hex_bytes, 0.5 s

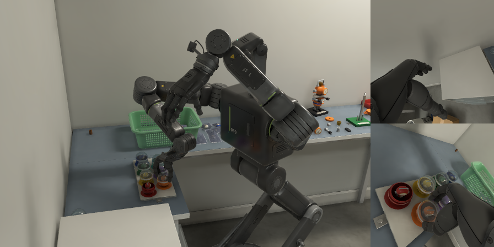R -88 898 1392, -2 100 0, -73 -2 69, 50, tips 15 13 124, 25 79 125, 6 78 125, -10 43 56, -22 42 51. L -6 436 989, 0 100 0, 84 0 54, 96, tips 15 12 123, 21 -106 124, 4 -106 125, -13 -107 122, -28 -104 102. Base. Camera 952, 0 42 91, 100 0 0

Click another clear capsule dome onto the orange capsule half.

8008018138008008009818017B28147FD83E80980083B80F8027D687D8087DA8667FD7FF801800800800000800800800800800800800800800800800800800800800800800800
